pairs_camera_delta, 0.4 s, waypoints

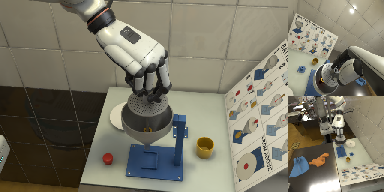R 10 -10 728, 10 76 64, 87 24 -42, 14, tips 21 46 176, 34 80 178, 9 81 178, -15 61 80, -31 59 72. Base. Camera 1621, -1 -74 -67

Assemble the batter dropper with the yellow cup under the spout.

position x=+0 y=+30 z=+27 rotation rx=-0.9 ry=+0.0 rz=-0.3 grip=-13 thumb thumb_x=+1 thumb_y=+14 thumb_z=-4 index index_x=-1 index_y=-7 index_z=-2 middle middle_x=+0 middle_y=-7 middle_z=-3 ring ring_x=+0 ring_y=+0 ring_z=+0 little little_x=+1 little_y=+0 little_z=+0 | base forward=+0 left=+0 turn_left=+0.0
